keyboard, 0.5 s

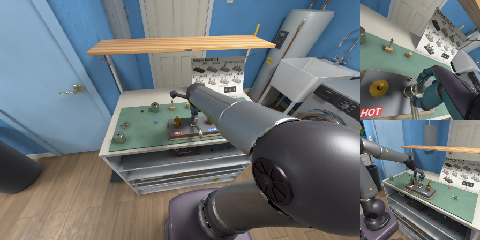R 80 454 479, 0 100 -2, 30 2 96, 40, tips 15 19 124, 24 74 125, 7 75 125, -10 40 66, -21 39 59. Base. Head -7 46. Camera 580, 0 72 70, 100 0 0

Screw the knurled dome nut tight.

> d1 q33 x1
